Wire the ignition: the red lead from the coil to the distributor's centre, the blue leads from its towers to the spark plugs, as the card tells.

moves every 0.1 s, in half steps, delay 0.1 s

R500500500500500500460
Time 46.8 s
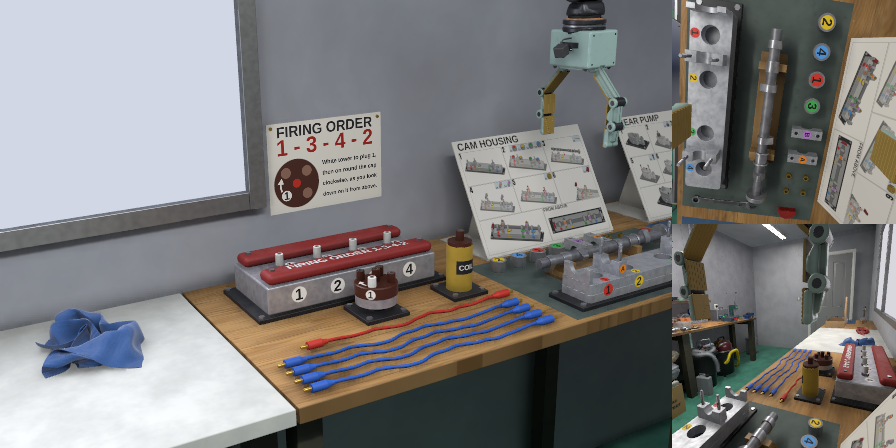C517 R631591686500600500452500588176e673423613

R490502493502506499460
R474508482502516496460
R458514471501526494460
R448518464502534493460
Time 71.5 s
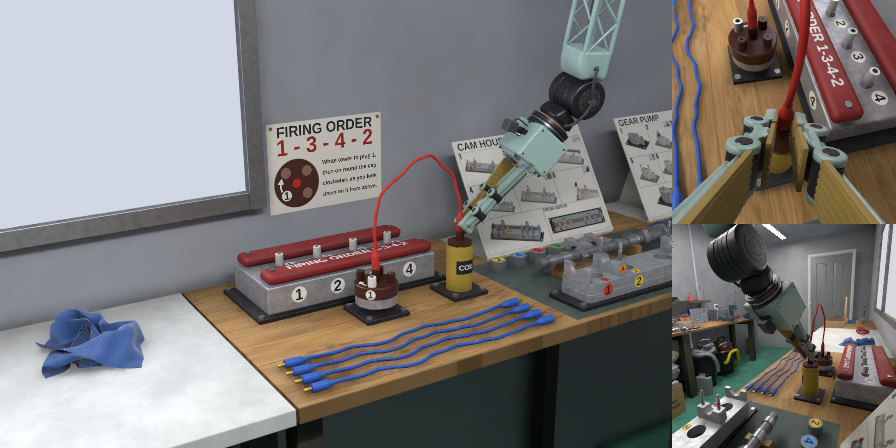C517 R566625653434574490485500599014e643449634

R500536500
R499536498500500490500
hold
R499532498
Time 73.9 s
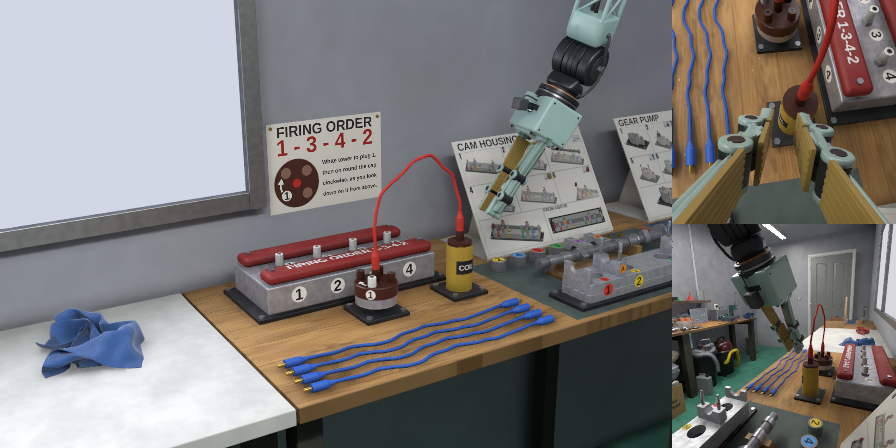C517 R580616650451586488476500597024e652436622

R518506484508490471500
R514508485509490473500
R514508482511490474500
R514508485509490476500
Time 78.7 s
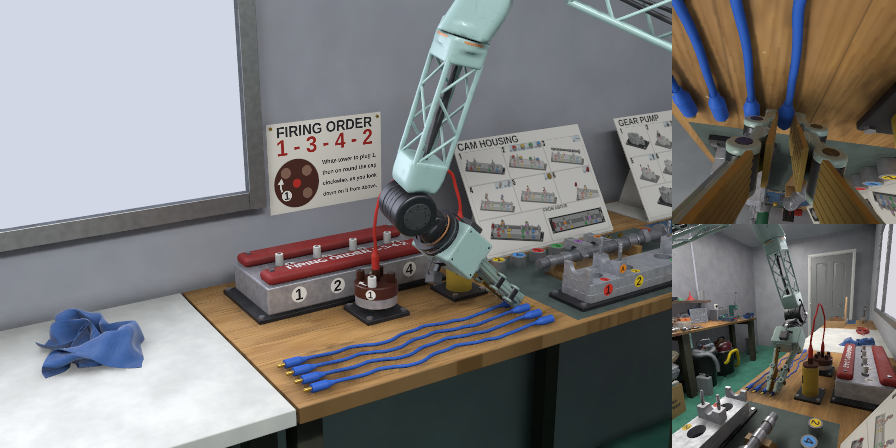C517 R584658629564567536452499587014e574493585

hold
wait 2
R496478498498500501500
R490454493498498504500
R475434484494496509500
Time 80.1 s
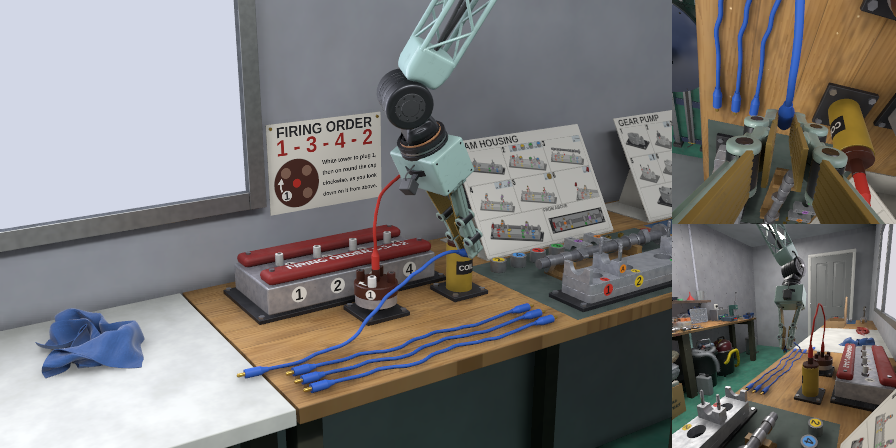C517 R558624616536589527442499581014e596457575

R411438482479492526500
R409440486478492524500
R407444493479492526500
R403446501479490526500
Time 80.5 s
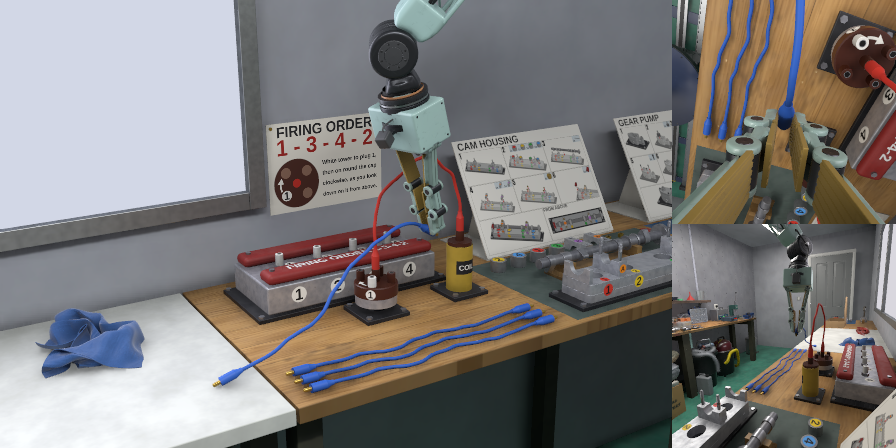C517 R539610612520597515437500578014e605448575

R400448508478490527500
R402456519476490528500
R405464534475490529500
R416478551473490531500
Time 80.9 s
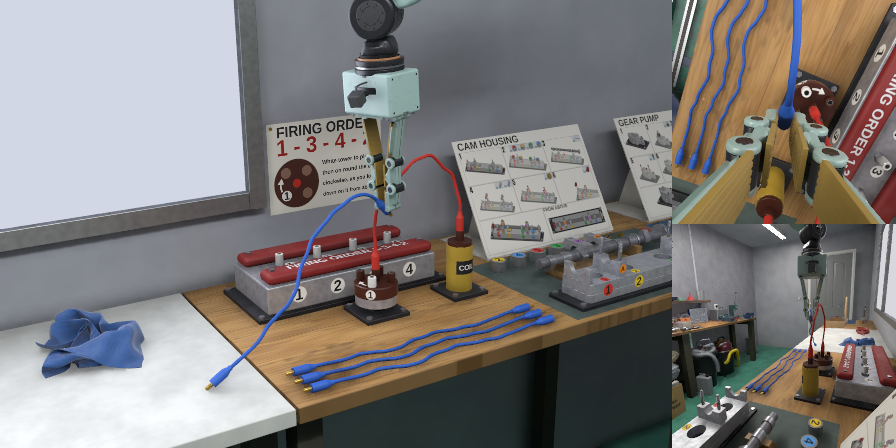C517 R519600615503600501431501572014e608447580

R432494569470490530500
R455516587470492530500
R475532597470492530500
R497546598472492529500
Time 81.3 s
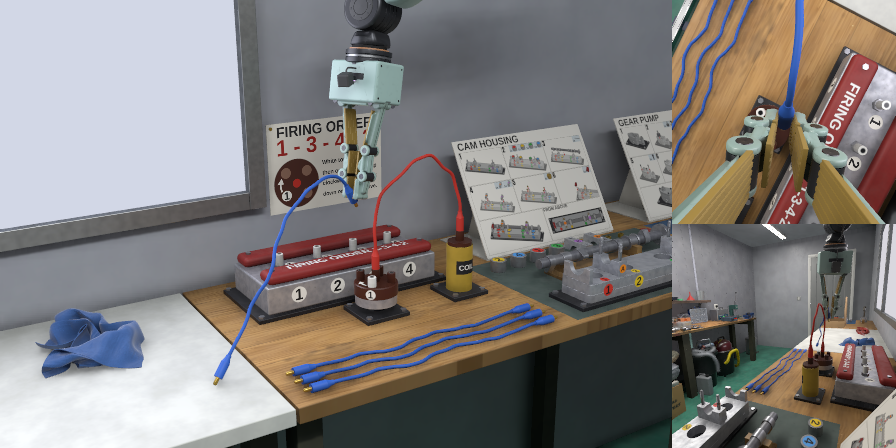C517 R506599630486597481426502567014e607454597

R513556593473492528500
R532566569472494526500
R545572539472494526500
R553574497473496523500
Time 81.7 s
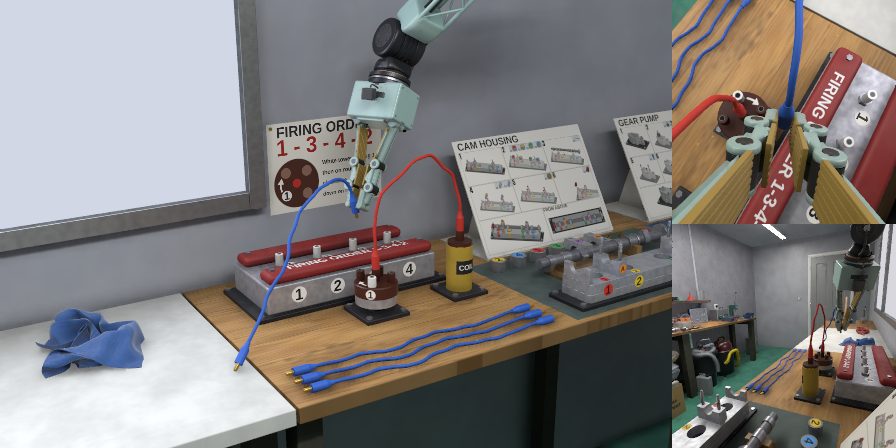C517 R510611646471587461421501562014e609465620

R555570463475496519500
R545564456480498513500
R527556467488498507500
R514544485
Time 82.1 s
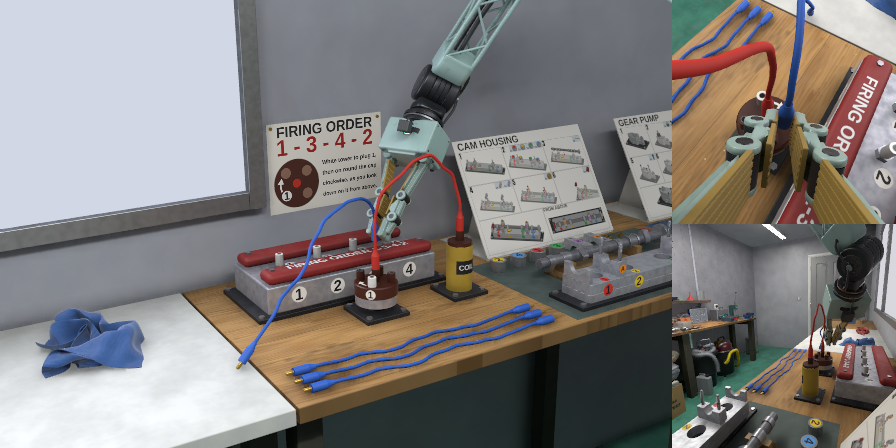C517 R520625640460575447420500560014e612472632

R505530494497498500500
R502516499
hold
R500504500
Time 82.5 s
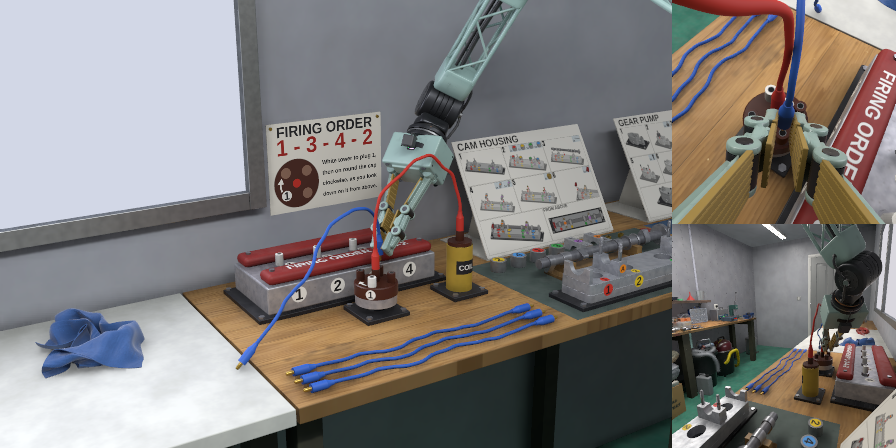C517 R521631638460574445419501559014e611477635

hold
hold
hold
hold
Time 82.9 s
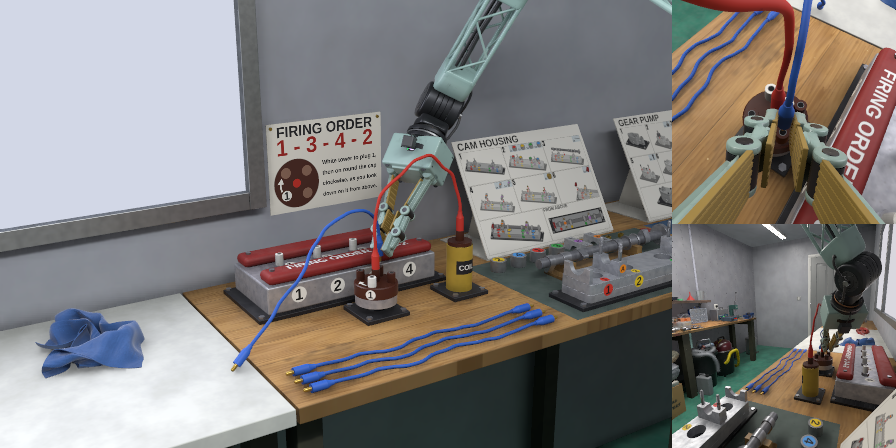C517 R521631638460574445419501559014e610477635

hold
R500506500498500501500
R500512500
R498516501
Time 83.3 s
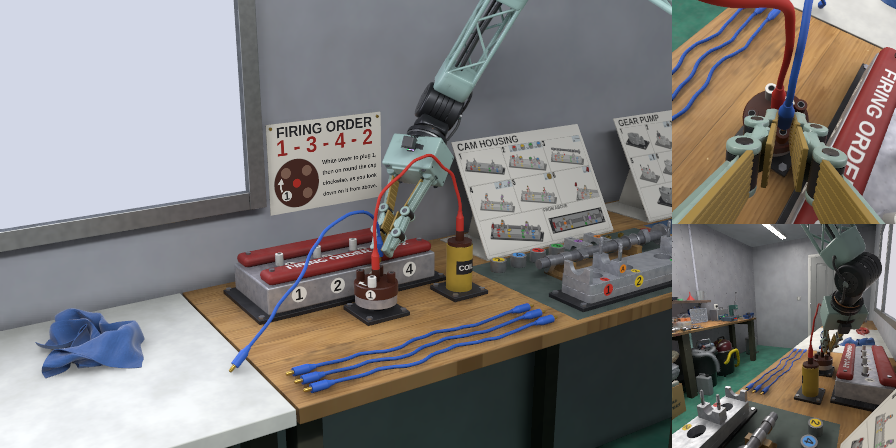C517 R521632638460574445419501559014e610478635

R500514500498500501500
R500516500
R500520500503500500500
R500526500504500499500
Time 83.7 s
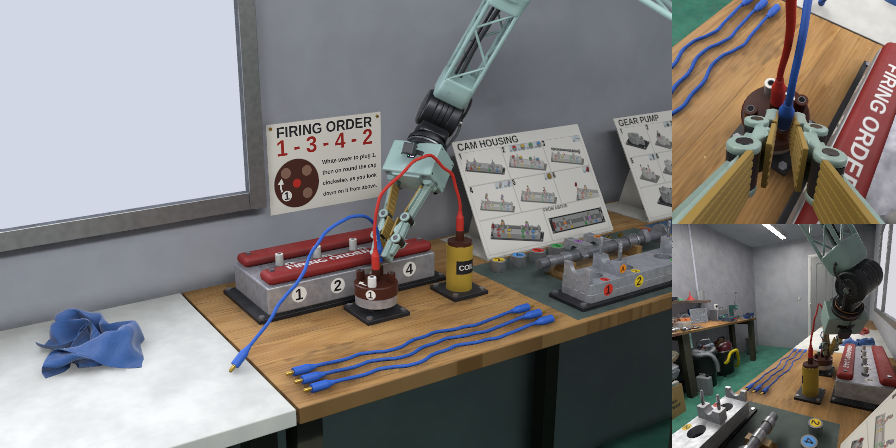C517 R521635638460573444419501559014e609481637

R500530500505500496500
R500534500505500494500
R499542498
hold
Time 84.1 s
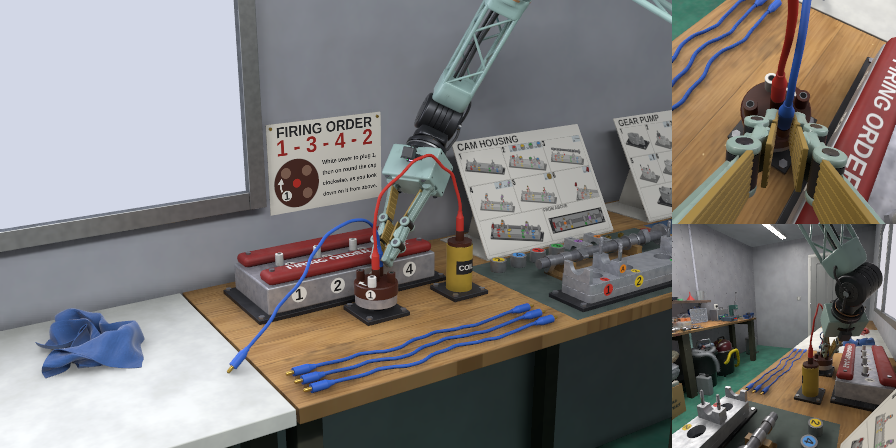C517 R521638638461573445419501559014e608482637

R500534497
R500534497508502494500
R499530498
R500514500502500496500
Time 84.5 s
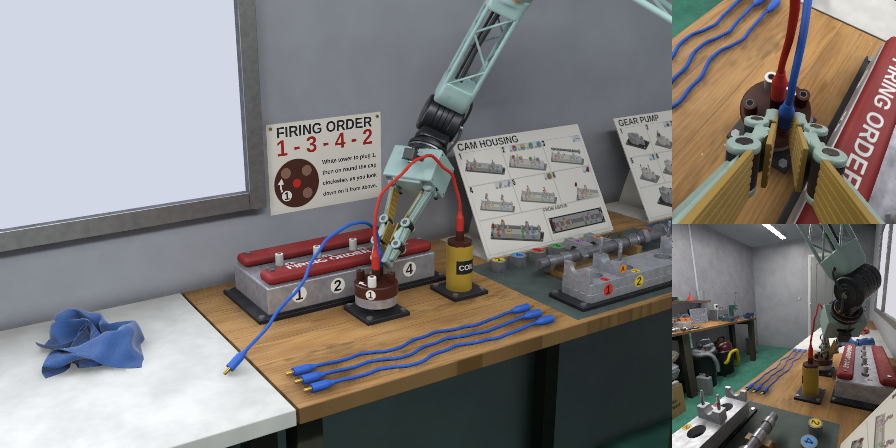C517 R521638638459573445420500559014e608483637

R500498500499498498500
R500494500
R500494500500500500500
hold
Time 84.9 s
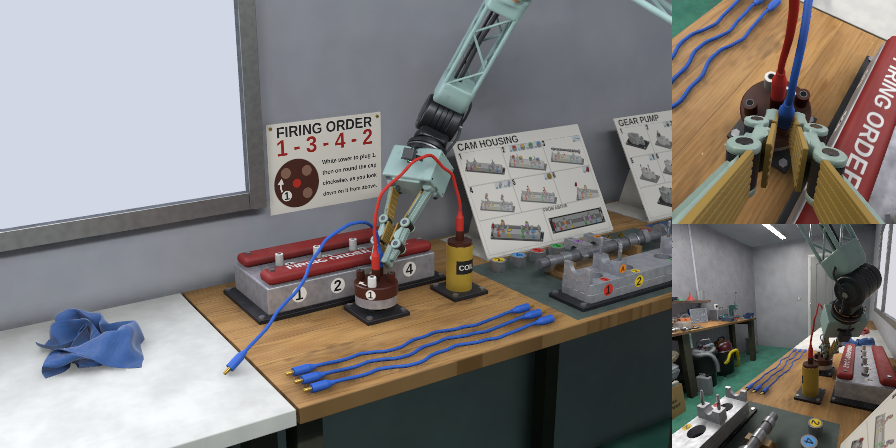C517 R521638638460574445419500559014e608482637

hold
R500494500498500501510
hold
hold
hold
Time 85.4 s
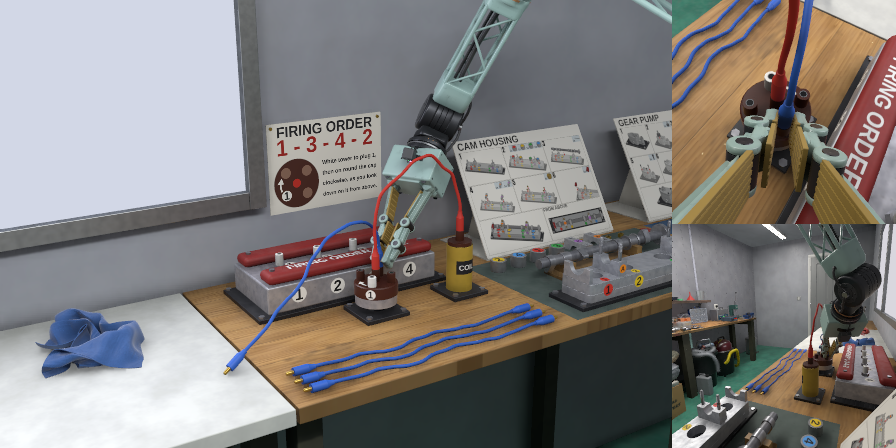C517 R521638638460573445419500559015e608482637

hold
hold
hold
hold
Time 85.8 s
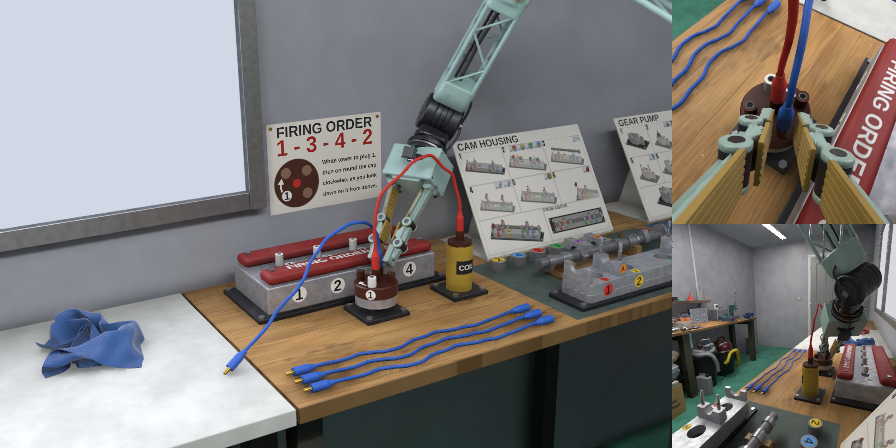C517 R521637638460573445419500559024e609482637

R512480519
R519460541502504499500
R508452567507514492500
R485464576513524488500
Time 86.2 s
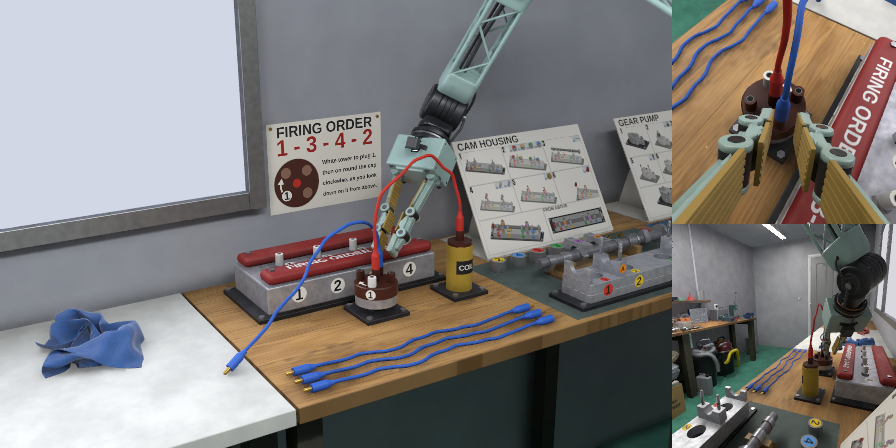C517 R523632644459574447421500561024e612479638

R470480570516528485500
R461492555516532485500
R456498538516534485500
R457500525514534485500
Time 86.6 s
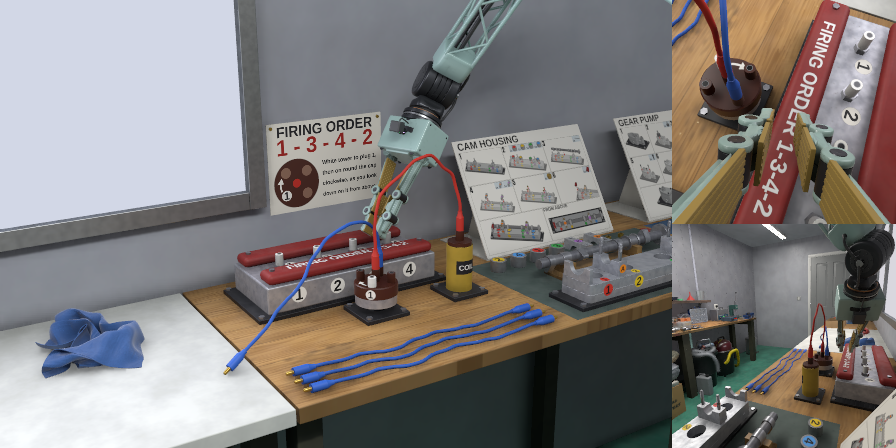C517 R517628658458583463435502576024e614474635

R457498513514536485500
R457500503512536486500
R459498489510536487500
R459500483510538487500
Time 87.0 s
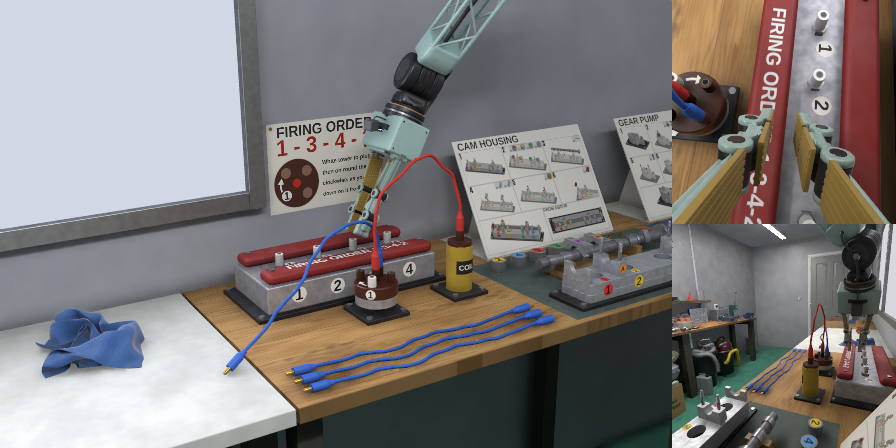C517 R508627660460589479457502590024e610471627

R459500476508538487500
R460498470508536487500
R463498468506536488500
R464498462504536489500
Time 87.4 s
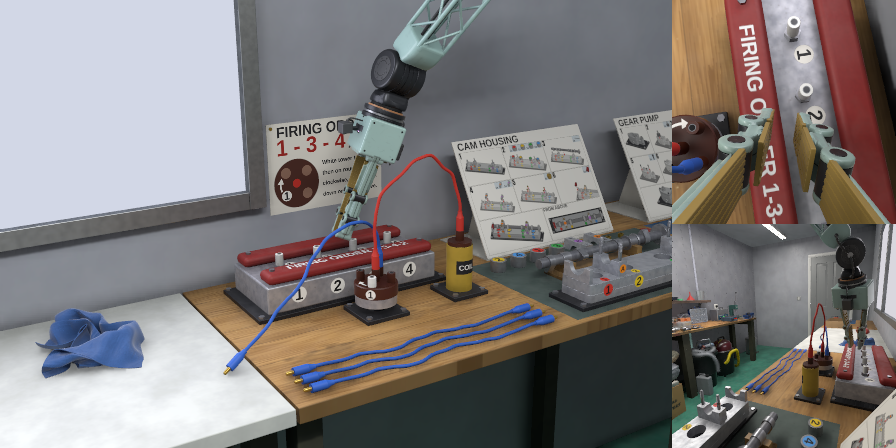C517 R499627655465594493483501599024e603469616

R464498462503536488500
R463500461502534489500
R463498458502534489500
R463496458500536490500
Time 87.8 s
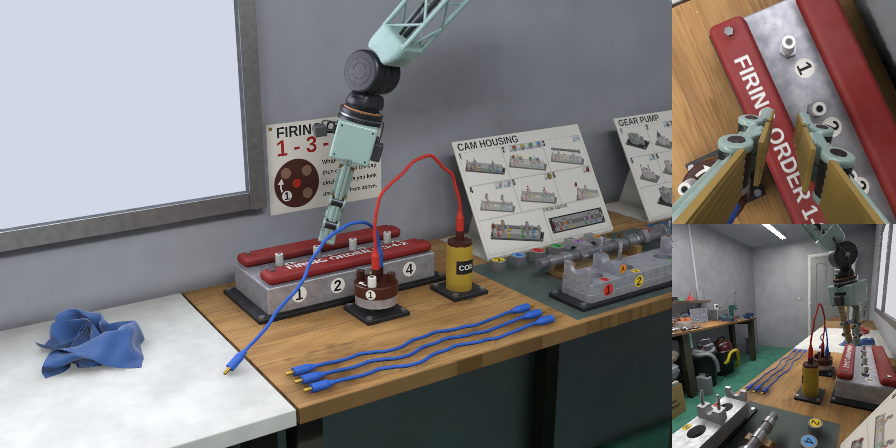C517 R492627647473596502509501600024e597470605

R462496456499538488500
R462498453497538490500
R462500453497536490500
R464498452497536492500
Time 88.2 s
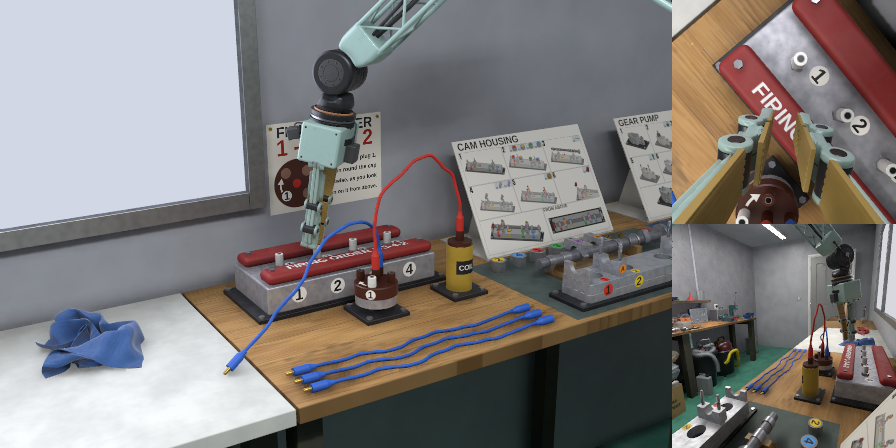C517 R484626637482598506536501593024e589474596

R461496452497538492500
R461496452496538491500
R459500453494536492500
R466502455492536493500
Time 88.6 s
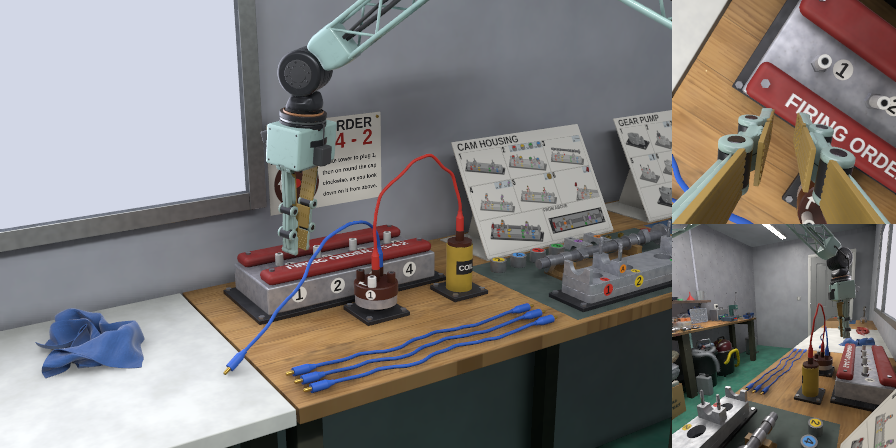C517 R475625627491599507561499580024e581481589

R471506455494536495500
R475510454494536495500
R478510451492536496500
R479510453490536497500
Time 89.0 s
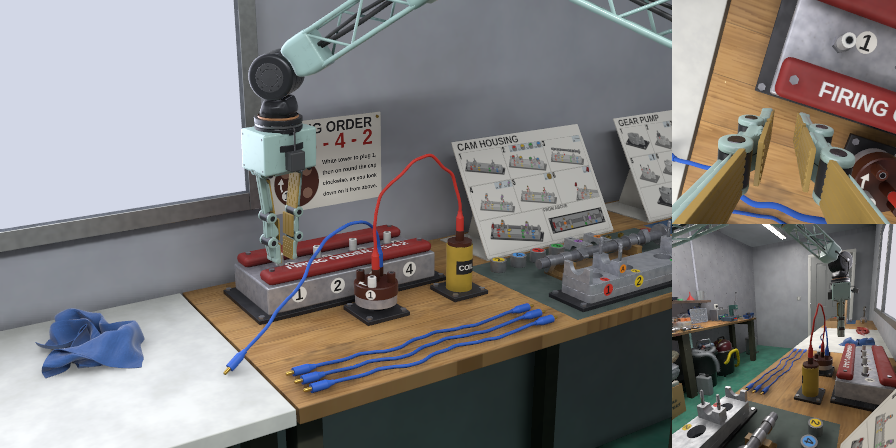C517 R469626617498600504580499560024e574491585

R479510453490536497500
R479510453490536497500
R478510451490536497500
R478508451490536497500
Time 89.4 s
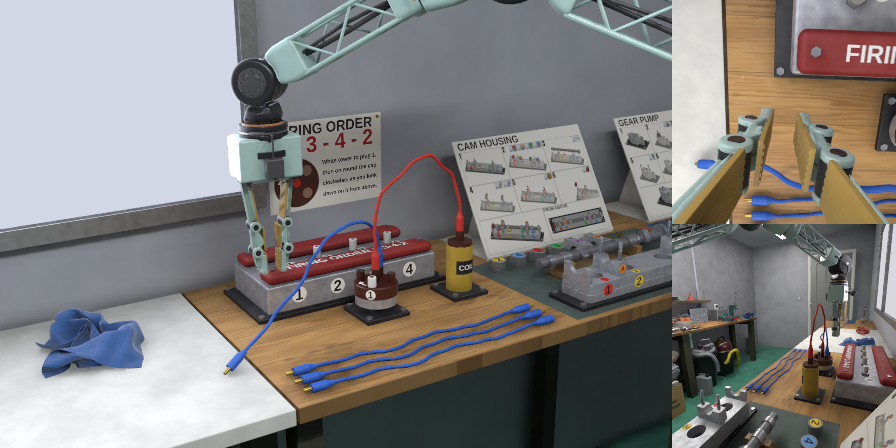C517 R465628606501600498593500536024e570498581

R479510453489536498500
R481510455489536498500
R479508456488536501500
R481510455488536501500
